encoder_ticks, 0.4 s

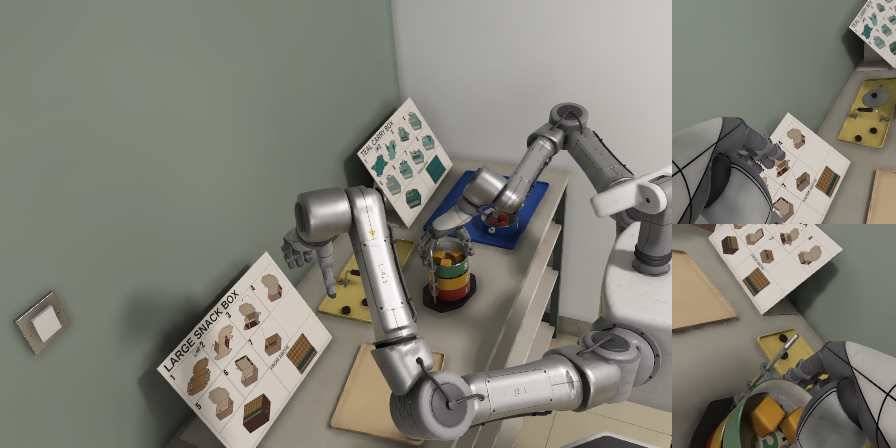R joints 87 74 -77 140 65 -61 64, 541 -139 934, 0 0 -100, 86 51 0, 104, tips 9 -11 132, 25 113 135, 7 113 135, -11 111 132. L joints 95 76 -37 90 102 -99 14, 603 350 1251, 0 -1 -100, -87 50 0, 104, tips 9 10 133, 25 -112 135, 7 -113 135, -11 -113 131. Torso joints 560. Base. Camera 27 1085 1995, 47 -68 -56, -87 -48 -15
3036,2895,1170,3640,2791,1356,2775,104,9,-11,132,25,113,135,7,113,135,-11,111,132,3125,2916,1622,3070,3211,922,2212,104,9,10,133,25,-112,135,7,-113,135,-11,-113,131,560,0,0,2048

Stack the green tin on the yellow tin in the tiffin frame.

3029,2893,1168,3641,2779,1357,2779,93,8,11,135,24,102,138,7,105,135,-10,109,132,3125,2916,1623,3071,3211,922,2212,104,9,10,133,25,-112,135,6,-113,135,-11,-113,131,560,0,0,2048
